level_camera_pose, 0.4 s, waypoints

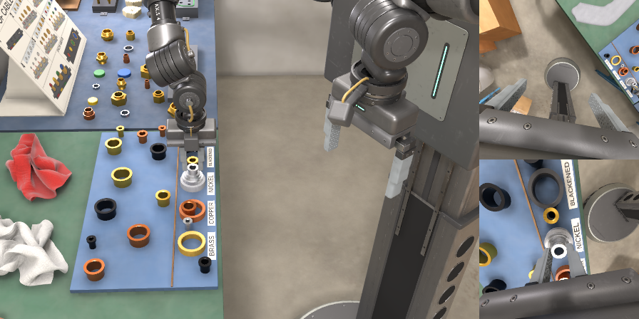R -93 947 1095, 0 100 0, 100 0 6, 26. L 180 555 648, 0 100 0, -60 0 80, 110. Camera 1020, 1 65 76, 100 -2 0
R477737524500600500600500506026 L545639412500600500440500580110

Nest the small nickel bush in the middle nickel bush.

R477739524500600500600500506016
